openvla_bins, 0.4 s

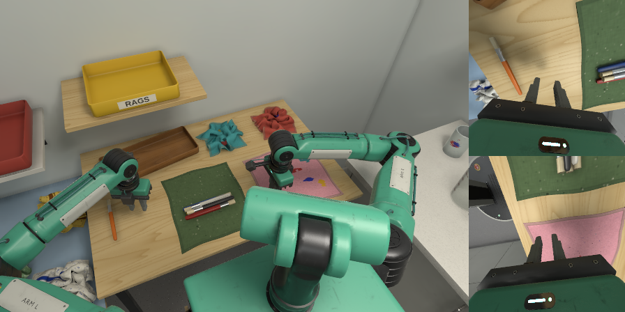R 133 111 1025, -1 67 75, -38 -69 61, 21. L -309 163 992, 0 67 74, 100 3 -3, 30. Base. Camera 921, 1 -67 -74

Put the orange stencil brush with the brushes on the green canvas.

128 128 128 128 128 128 48 82 138 132 128 93 91 69 128 128 128
